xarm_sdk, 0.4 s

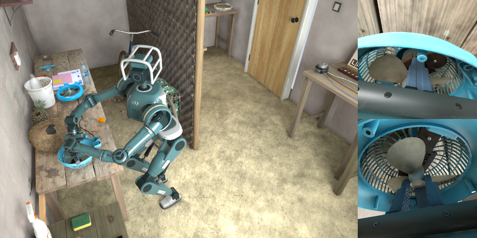R 529 -12 99, 16 46 -87, -95 32 0, 27. L 543 28 65, -6 -32 -94, 97 -22 1, 0. Base. Camera 597 1409 1349, -40 -68 -62, -86 51 -1
right.set_servo_cartesian([529.4, -11.8, 99.2, -179.9, 29.3, -108.7])
right.set_gripper_position(212)
left.set_servo_cartesian([543.1, 28.4, 65.2, 179.3, 19.1, 76.8])
left.set_gripper_position(0)
base.move(0.0, 0.0, 0.0)

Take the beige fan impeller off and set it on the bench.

right.set_servo_cartesian([531.1, -11.6, 119.6, -179.7, 30.2, -108.5])
right.set_gripper_position(10)
left.set_servo_cartesian([540.7, 30.0, 47.2, 180.2, 18.5, 77.4])
base.move(-0.1, 0.0, 0.0)
